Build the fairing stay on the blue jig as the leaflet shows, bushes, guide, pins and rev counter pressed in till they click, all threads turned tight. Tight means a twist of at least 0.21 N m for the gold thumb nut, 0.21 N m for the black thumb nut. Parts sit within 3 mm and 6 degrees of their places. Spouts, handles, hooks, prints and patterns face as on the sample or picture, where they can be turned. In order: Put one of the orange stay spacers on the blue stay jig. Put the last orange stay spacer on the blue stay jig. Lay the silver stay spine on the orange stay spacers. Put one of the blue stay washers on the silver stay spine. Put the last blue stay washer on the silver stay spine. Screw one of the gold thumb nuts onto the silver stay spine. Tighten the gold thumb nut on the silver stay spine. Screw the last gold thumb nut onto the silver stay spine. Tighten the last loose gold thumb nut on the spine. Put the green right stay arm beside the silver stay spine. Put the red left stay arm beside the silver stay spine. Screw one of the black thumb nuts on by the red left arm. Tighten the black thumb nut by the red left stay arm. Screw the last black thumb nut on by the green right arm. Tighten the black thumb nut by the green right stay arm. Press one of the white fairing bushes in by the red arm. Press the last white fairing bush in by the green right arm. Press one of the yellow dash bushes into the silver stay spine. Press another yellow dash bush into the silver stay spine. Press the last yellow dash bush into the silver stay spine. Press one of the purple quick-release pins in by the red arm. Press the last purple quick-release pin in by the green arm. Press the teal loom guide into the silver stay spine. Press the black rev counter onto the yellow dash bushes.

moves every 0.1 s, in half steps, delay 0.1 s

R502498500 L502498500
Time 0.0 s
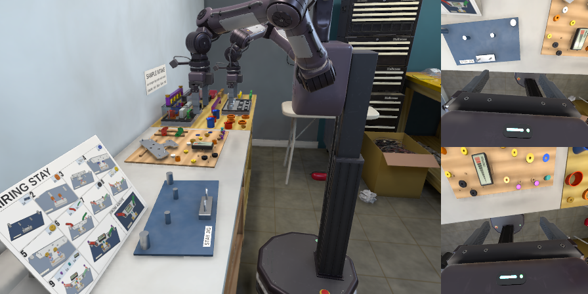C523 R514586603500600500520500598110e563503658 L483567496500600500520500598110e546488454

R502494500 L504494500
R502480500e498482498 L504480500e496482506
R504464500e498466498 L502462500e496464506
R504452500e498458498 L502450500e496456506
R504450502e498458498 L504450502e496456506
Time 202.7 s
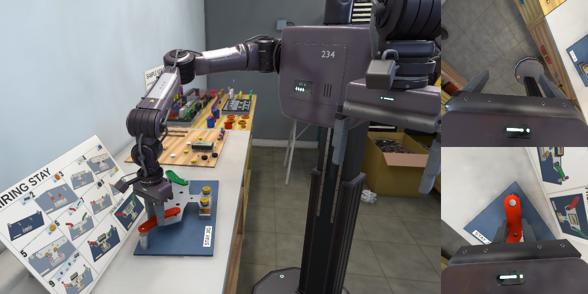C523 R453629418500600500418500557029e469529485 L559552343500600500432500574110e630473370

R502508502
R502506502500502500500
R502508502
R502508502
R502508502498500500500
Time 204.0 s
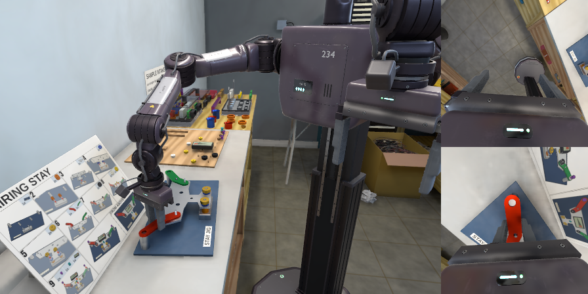C523 R453633418501600499418501558029e469532485 L559552343500600500432500574110e629473370

hold
hold
hold
R502494502
R502480502
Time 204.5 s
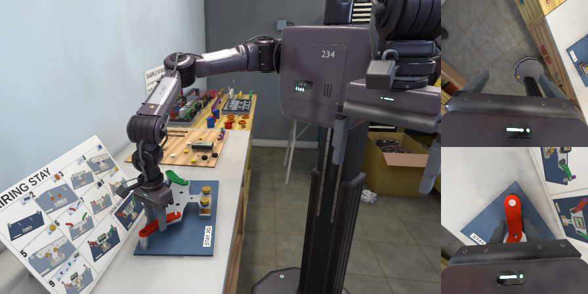C523 R453633418501600499418501558039e469532485 L559552343500600500432500574110e630473370

R501464506500500500503
R504446521502494500500
R509438540502484502500
R515460564500474500500
R518488582500468500500
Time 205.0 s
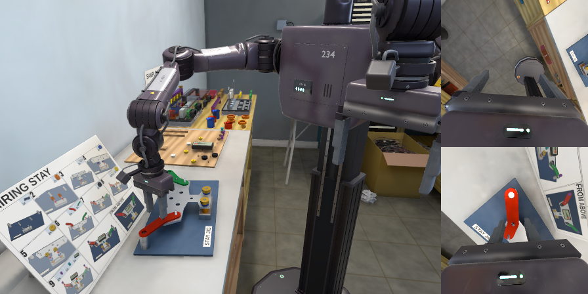C523 R454622422500600500415500553042e467526491 L559552343500600500432500574110e630473370

R519500589500464500500e493486574 Le492500499
R519502589500462500500
R519502587500462500500
R521504585500464498500
R521504587502464500500
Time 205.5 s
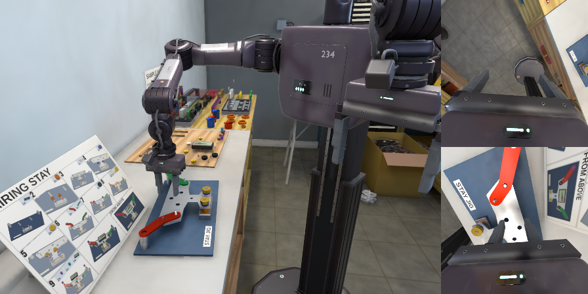C523 R459621445500600499402500522042e466523514 L559552343500600500432500574110e629473370

R519502587502464500500
R519502587500464500500
R521502585500464500500
R521502587500464500500
R519502587500464500500
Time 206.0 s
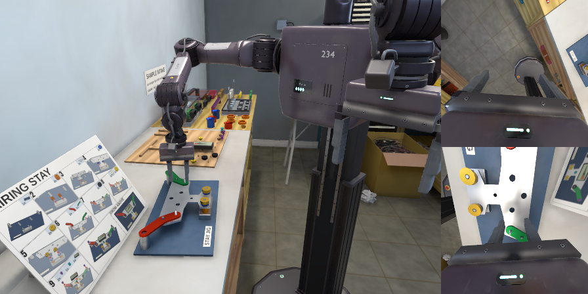C523 R464622469500600499401500487042e472523536 L559552344500600500432500574110e629473369

R519502585500464500500
R519502585502462500500
R521502585502462500500
R521502585500464500500
R519502587500464500500e576512564
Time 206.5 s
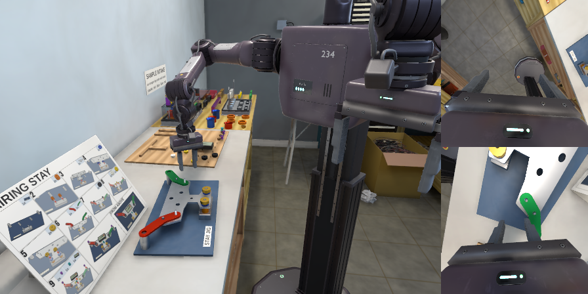C523 R469623493500600500411500453042e486525559 L558552344500600500432500574110e629473369

R521504585500462500500e577508559
R522504583500462500500e576498550
R521502587502462500500e578494542
R519500585502464500500
R522502583500464500500
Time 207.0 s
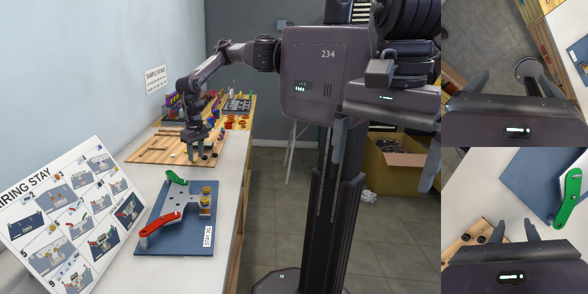C523 R474624516500600500433500426042e509526575 L558552344500600500432500574110e629473369

R528502582500462500500
R532502581500462500500e582486519
R538504580500462500500
R541508578500464500500
R541514577500464500500
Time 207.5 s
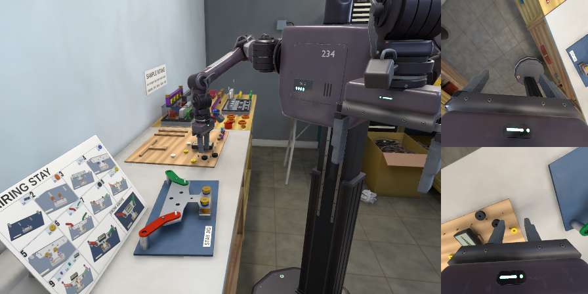C523 R482625539501600500463500407042e532522581 L558552344500600500432500574110e629473369

R541518575500464502500
R535518565500468502500e521452494
R529518552500474500500e493444493
R520512534500482500500e485460493
R512506523500490500500e492476497
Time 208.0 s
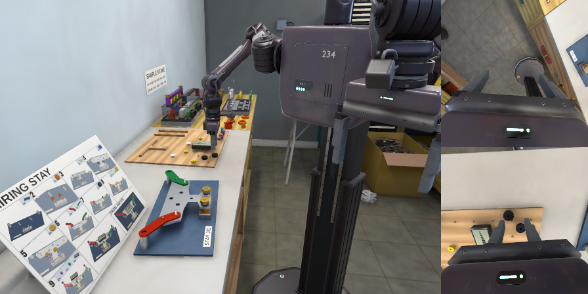C523 R491630557500600499492499400042e541510581 L559552344500600500432500574110e629473369

Re492490497
R504500503
hold
hold
hold
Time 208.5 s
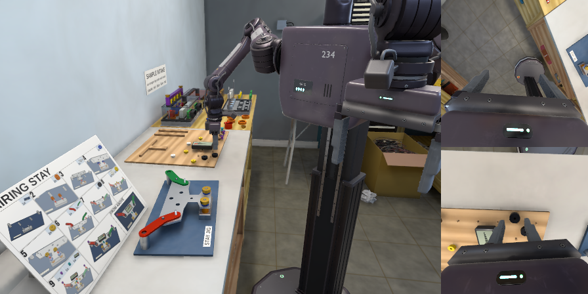C523 R493631560501600499497499400042e540507580 L558552344500600500432500574110e629473369

hold
R502500498
R503500496
hold
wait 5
R500516502
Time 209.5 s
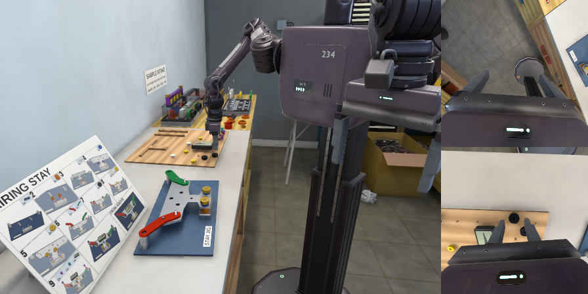C523 R493631560501600499497499400042e540507580 L558552344500600500432500574110e629473369

R495532503502498502500
R495540503
R498542502500500500500
R500532500e481524503
R502520500
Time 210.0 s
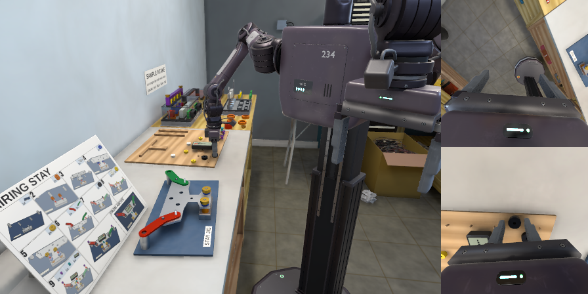C523 R492641560500600500497500400042e534511580 L558552344500600500432500574110e629473369

hold
R502500500
hold
R502498500500500500460
R502498500500500500460
R502500500500500500460
